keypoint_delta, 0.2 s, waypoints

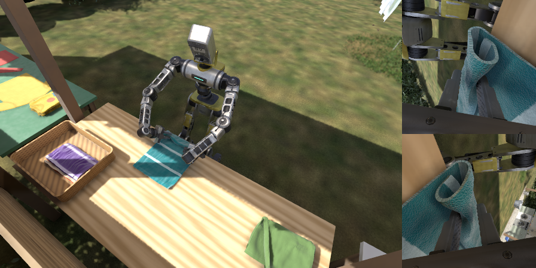R -166 1095 930, 70 59 40, 34 -77 54, 24. L -2 1096 827, 9 60 79, -34 77 -54, 24. Base. Camera 1936, 4 75 66, 100 -6 0

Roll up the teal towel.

R501498502 L501497503501501499501501499 B500500500
